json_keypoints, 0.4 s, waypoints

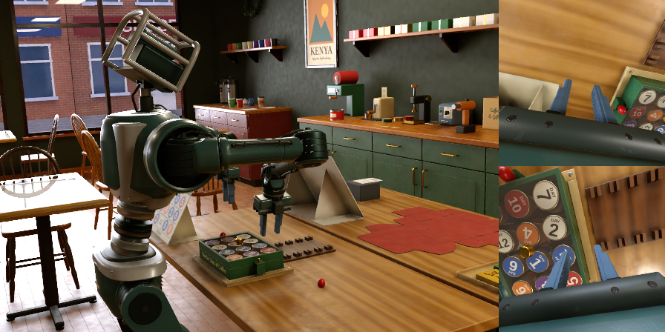R 395 6 106, -1 23 -97, 100 1 -1, 40. L 385 299 151, -1 0 -100, 0 -100 0, 34. Base. Camera -385 -1510 621, 42 89 -18, 90 -44 -4
{"right": {"points": [396.4, -22.4, 223.0, 365.6, 5.5, 106.6, 425.1, 5.8, 106.1]}, "left": {"points": [386.5, 298.8, 271.1, 385.2, 271.6, 151.1, 385.4, 325.4, 151.0]}, "base": [0.0, 0.0, 0.000]}

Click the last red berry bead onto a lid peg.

{"right": {"points": [424.2, -151.8, 226.0, 393.6, -140.1, 106.8, 453.2, -139.8, 106.4]}, "left": {"points": [386.4, 298.9, 271.0, 385.1, 271.7, 151.1, 385.3, 325.5, 150.9]}, "base": [-0.2, 0.0, 0.000]}
